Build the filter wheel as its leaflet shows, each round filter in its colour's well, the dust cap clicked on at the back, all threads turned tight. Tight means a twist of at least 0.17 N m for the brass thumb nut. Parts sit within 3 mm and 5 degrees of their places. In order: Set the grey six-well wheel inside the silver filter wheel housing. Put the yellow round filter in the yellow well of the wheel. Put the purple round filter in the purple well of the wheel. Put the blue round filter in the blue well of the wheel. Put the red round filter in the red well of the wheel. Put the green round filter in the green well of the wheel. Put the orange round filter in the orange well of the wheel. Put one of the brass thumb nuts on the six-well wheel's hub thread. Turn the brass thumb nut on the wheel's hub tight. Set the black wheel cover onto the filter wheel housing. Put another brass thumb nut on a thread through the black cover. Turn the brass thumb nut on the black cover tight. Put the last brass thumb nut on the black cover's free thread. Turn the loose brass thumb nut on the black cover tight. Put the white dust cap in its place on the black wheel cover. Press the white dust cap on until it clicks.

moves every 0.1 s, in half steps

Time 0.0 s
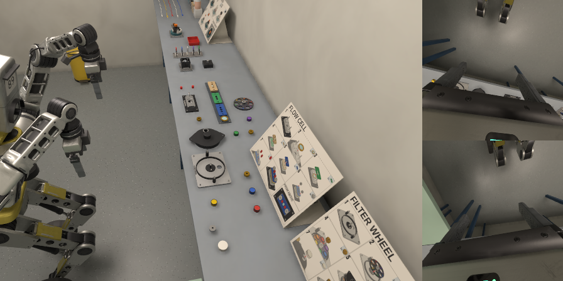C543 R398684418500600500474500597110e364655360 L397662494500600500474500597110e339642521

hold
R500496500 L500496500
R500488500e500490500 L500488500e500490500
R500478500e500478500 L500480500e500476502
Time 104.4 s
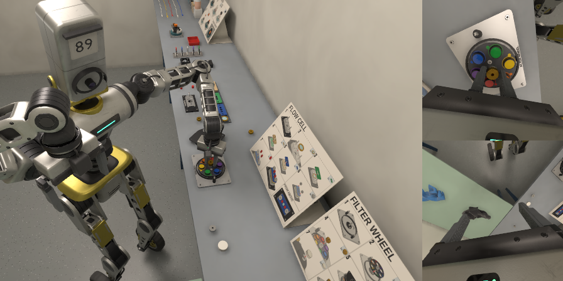C543 R433632351500600500555500583110e367604337 L507736466500600500408500538024e493663535

hold
hold
L500500500500524500500
L500500500500566500500
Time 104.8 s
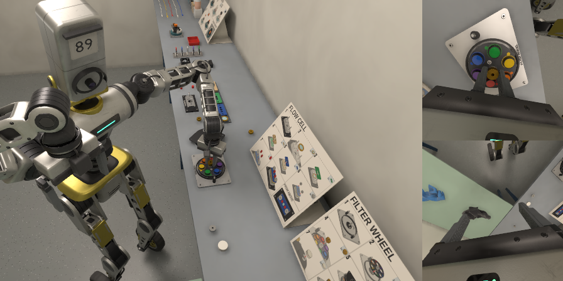C543 R433632351500600500555500583110e367604337 L507736466500600500414500551023e493663535

L500500500500592500500
L500500500500600500500e502494500
L500500500498602500500
L500500500498602500500
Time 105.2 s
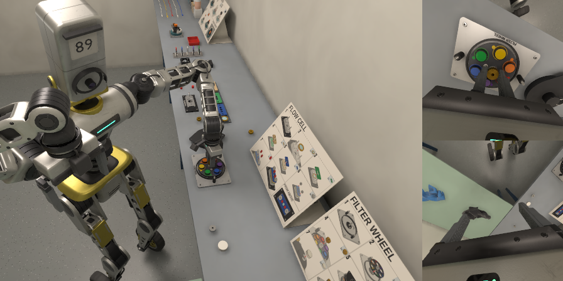C543 R433632351500600500555500583110e367604337 L507736466500600500473500596023e493662535

L500500500500602500500
L500500500500602500500
L500500500500602500500
L500500500500602500500
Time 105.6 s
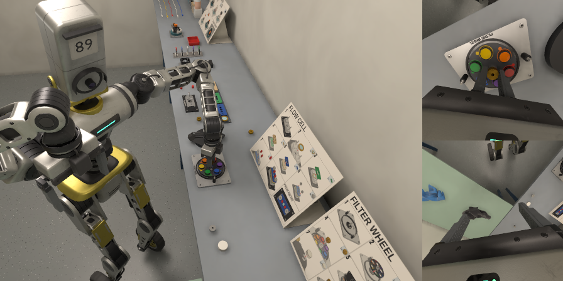C543 R433632351500600500555500583110e367604337 L507736466500600500548500588023e493663535

L500500500500602500500
L500500500500600500500
L500500500500600502500e502494500
L500500500500602502500
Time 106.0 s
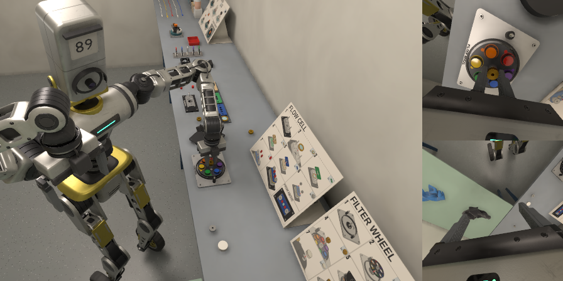C543 R433632351500600500555500583110e367604337 L507736466500600500596500529023e493662535

L500500500500602500500
L500500500500602500500
L500500500500602500500
L500500500500602500500
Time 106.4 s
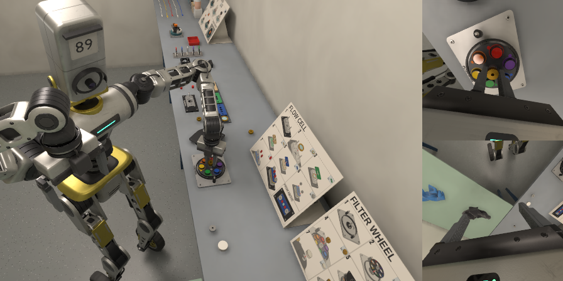C543 R433632351500600500555500583110e367604337 L507736466500600500589500454023e493662535

L500500500500602502500
L500500500500602502500
L500500500500602500500e502494498
L500500500500602500500
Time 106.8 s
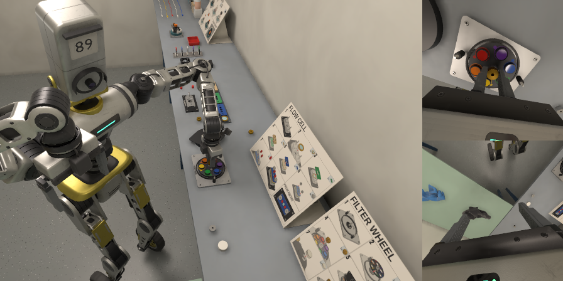C543 R433632351500600500555500583110e367604337 L507736466500600500531500405023e493662534

L500500500500602500500
L500500500500602500500
L500500500500602500500
L500500500500602500500
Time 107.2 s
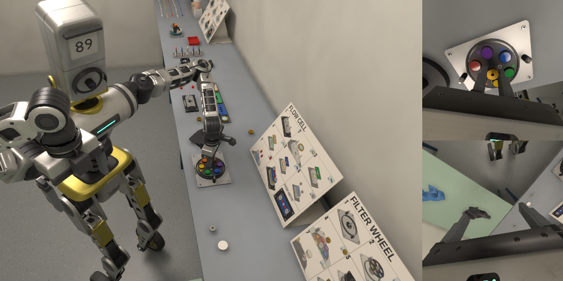C543 R433632351500600500555500583110e367604337 L507736466500600500456500410024e493661534

L500500500500602500500
L500500500500604500500
L500500500500582500500
L500500500500540500500
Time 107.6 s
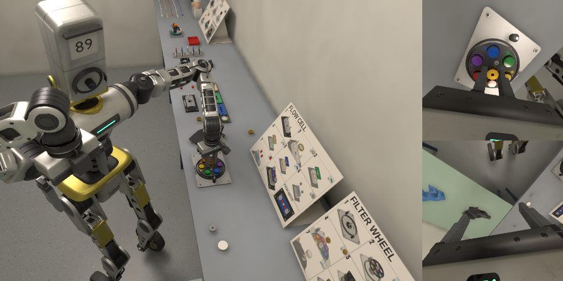C543 R433632351500600500555500583110e367604337 L507736466500600500411500454024e493661534

hold
hold
L500494500
L500488500
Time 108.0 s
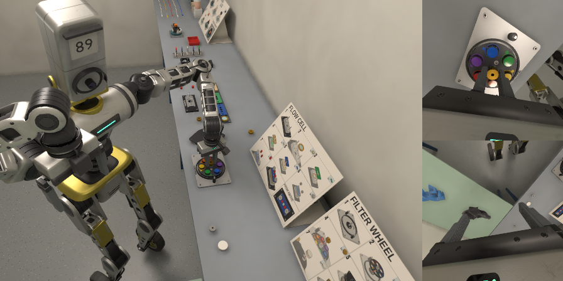C543 R433632351500600500555500583110e367604337 L507736466500600500411500455023e493661534

hold
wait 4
L500488500500500500500
hold
hold
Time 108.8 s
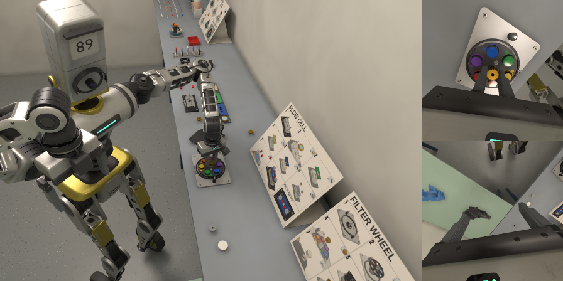C543 R433632351500600500555500583110e367604337 L507736466500600500410500455023e493661534

L500488500500500500510
hold
hold
hold
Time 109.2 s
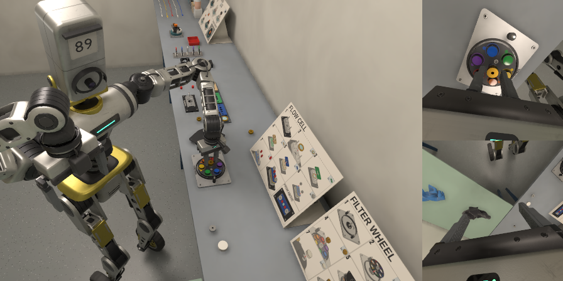C543 R433632351500600500555500583110e367604337 L507734466500600500410500455033e493661535

hold
hold
L500476502500500500503
L501456508500498500517
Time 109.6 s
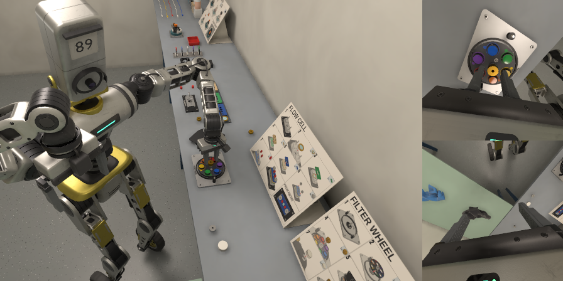C543 R433632351500600500555500583110e367604337 L507731467500600500411500455049e493660535

L505462533500486500500
L509480564500472500500
L509490578500466500500
L507494582500466500500
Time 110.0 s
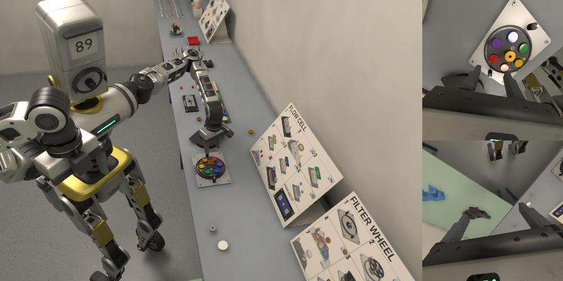C543 R433632351500600500555500583110e367604337 L509726481500600500422500438050e483655544

L501498581500466500500e433476545
L494498582502466500500e432480541
L490498581500464500500
L486498581500464500500
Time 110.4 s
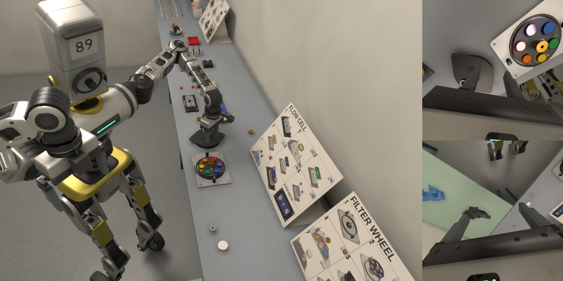C543 R433632351500600500555500583110e367604337 L507726499500600500441500419050e468649553

L483498578502468500500
L484496572500470500500
L486498559500476500500
L488500541502476500500
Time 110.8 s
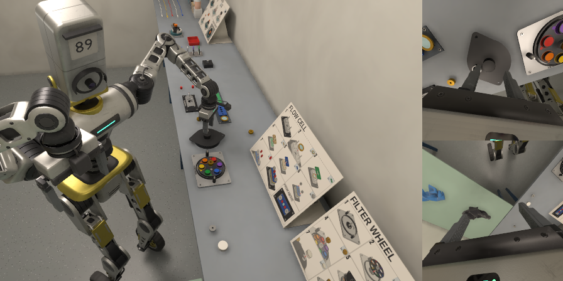C543 R433632351500600500555500583110e367604337 L504725513500600500460500409050e454644557

L493500519502452500500e483502504
L499500506500426500500e492508503
L502500500500414500500
L500500500500410500500
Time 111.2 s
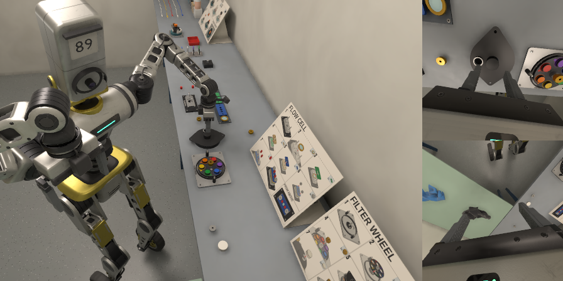C543 R433632351500600500555500583110e367604337 L503725515500600500515500401050e451644557

L500500500500410500500e500502500
L500500500500410500500
L500500500500410500500e502506498
L500500500500416500500
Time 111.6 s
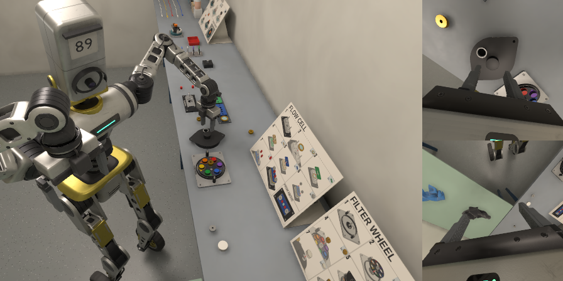C543 R433632351500600500555500583110e367604337 L503726515500600500574500433050e451645557

L500500500500448500500
hold
hold
hold
hold
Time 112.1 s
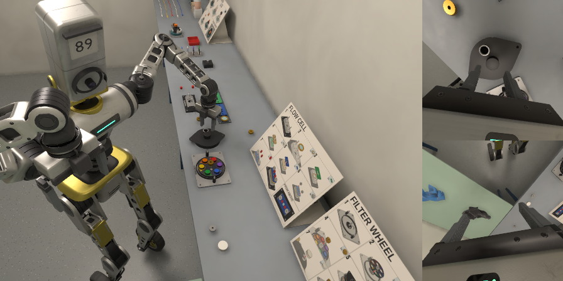C543 R433632351500600500555500583110e367604337 L503726515500600500583500444050e451645557

L500522500
L500544500
L500550500e521510497
L500542500e521512495
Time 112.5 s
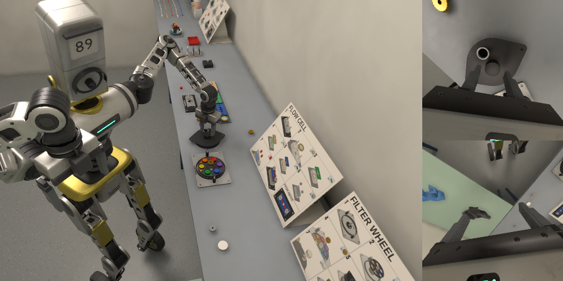C543 R433632351500600500555500583110e367604337 L503734515500600500583500444050e454646557

L500534500e517508496
L500528500
L500516500
hold
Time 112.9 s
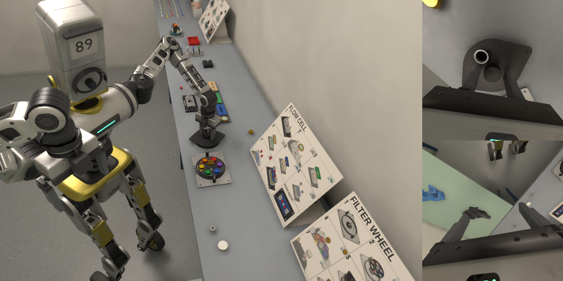C543 R433632351500600500555500583110e367604337 L503739515500600500583500444050e457647556

hold
hold
L500500500500500500460
L500500500500500500460
L500500500500500500460
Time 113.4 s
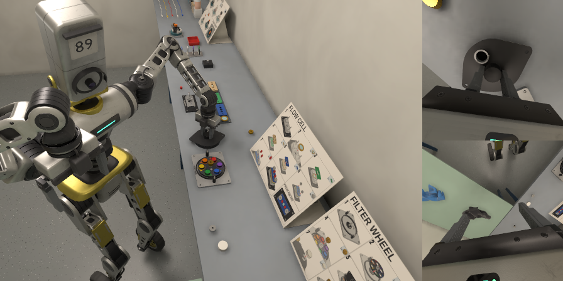C543 R433632351500600500555500583110e367604337 L503739515500600500583500444035e457647556

L500500500500500500490
L500488500500500500490
L500466500500500500490
L503442492500502500500
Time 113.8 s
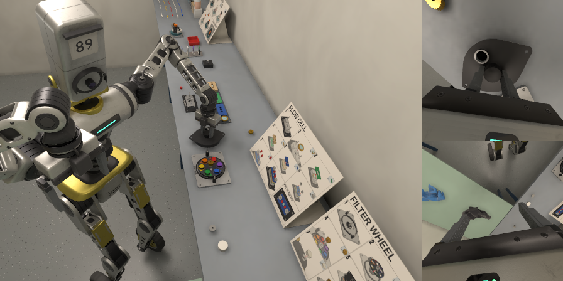C543 R433632351500600500555500583110e367604337 L503736515500600500583500444035e456646557

L507424479500508500500
L512430457500518500500
L519454438500528500500e542520490
L521476424500532500500
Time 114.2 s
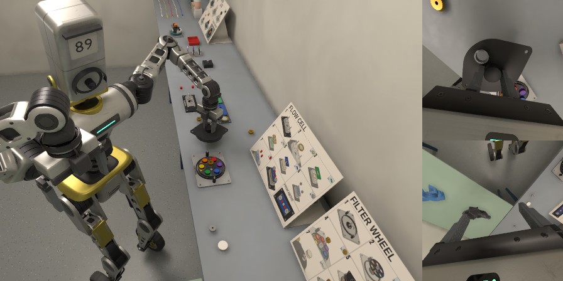C543 R433632351500600500555500583110e367604337 L506722506500600500575500434035e458647556

L519490420500534500500
L513498421500534500500
L509500421500534500500
L503500420500534500500
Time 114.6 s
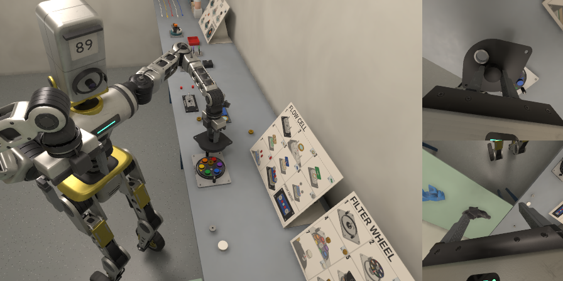C543 R433632351500600500555500583110e367604337 L509721488500600500555500417035e474652550

L495500421500534500500
L491500422498532500500
L491498424498530500500
L490506442500524500500
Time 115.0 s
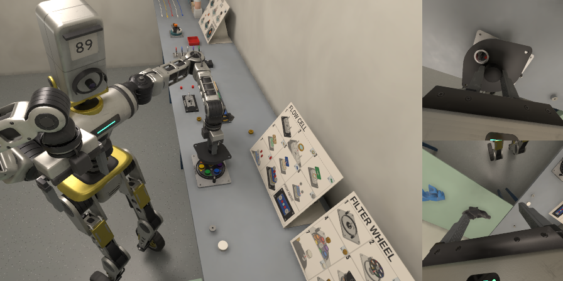C543 R433632351500600500555500583110e367604337 L508721471500600500533500405035e488657540

L495520467500514500500
L498524488500524500500
L501512496498550500500
L500502500498568500500e500494500
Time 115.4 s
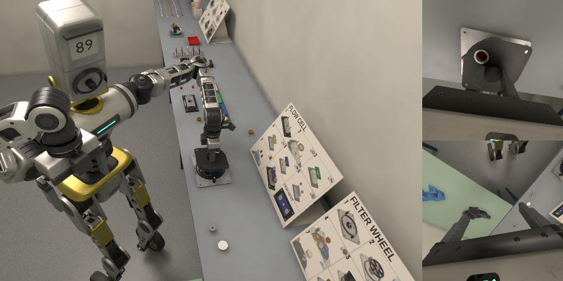C543 R433632351500600500555500583110e367604337 L507725466500600500509500400035e492659536

L500498502500574500500
L500498500500576500500
L500498500500576500500
L500498500500558500500
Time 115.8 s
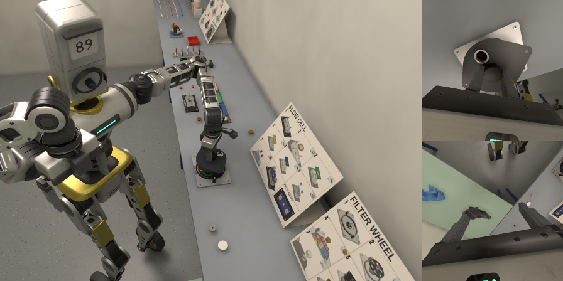C543 R433632351500600500555500583110e367604337 L507725466500600500453500412035e492658536

L498498500500528500500
hold
hold
hold
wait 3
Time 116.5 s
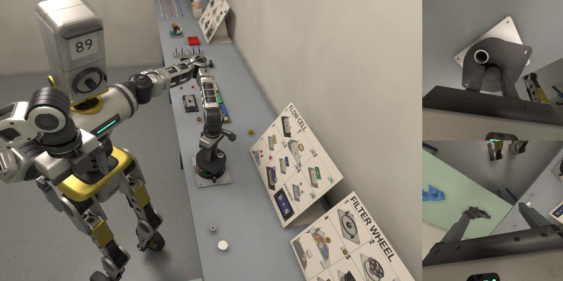C543 R433632351500600500555500583110e367604337 L507725466500600500443500418035e492658536

L500502500
L500506500500498500500
L500508500500496500500
L498508500
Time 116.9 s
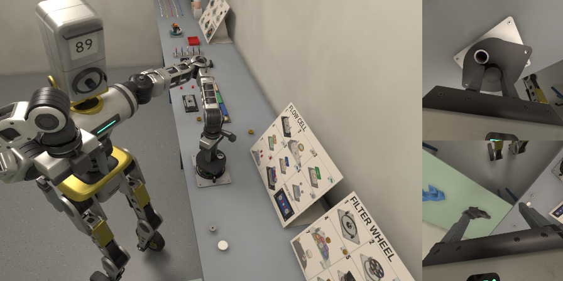C543 R433632351500600500555500583110e367604337 L507726466500600500444500417035e492658536

L498514502
L500520502
L500524500
L500526500
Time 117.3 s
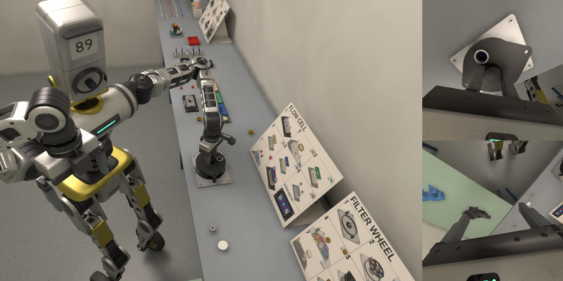C543 R433632351500600500555500583110e367604337 L507731466500600500444500417035e493659535

L500526500
L500522500
L500512500
hold
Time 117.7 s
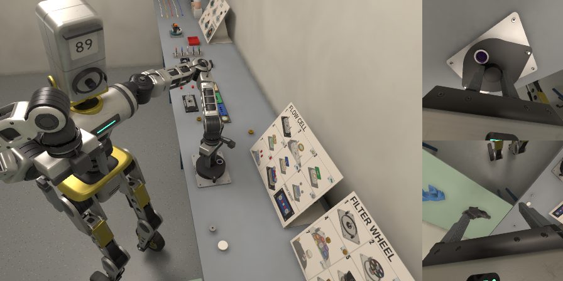C543 R433632351500600500555500583110e367604337 L507735467500600500444500417035e493661535

hold
L500502500500500500510
hold
hold
hold
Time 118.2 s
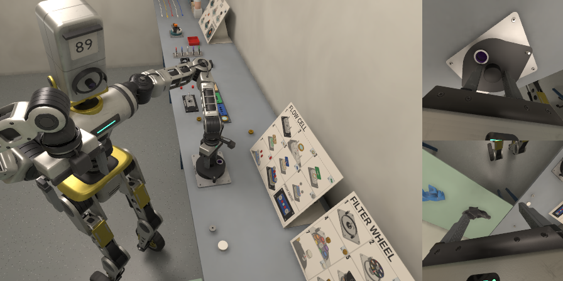C543 R433632351500600500555500583110e367604337 L507735466500600500444500417045e493661535

L500486500500500500496
L500464500
L512456516500492500500
L535466541500478500500
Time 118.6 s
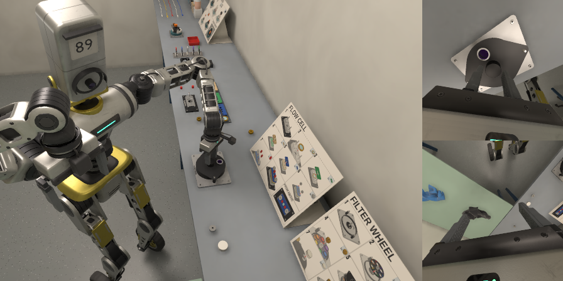C543 R433632350500600500555500583110e367604337 L508729468500600500446500416041e492659536

L550482560500470500500
L557494565500466500500
L559500567500464500497
L559500569500464500500
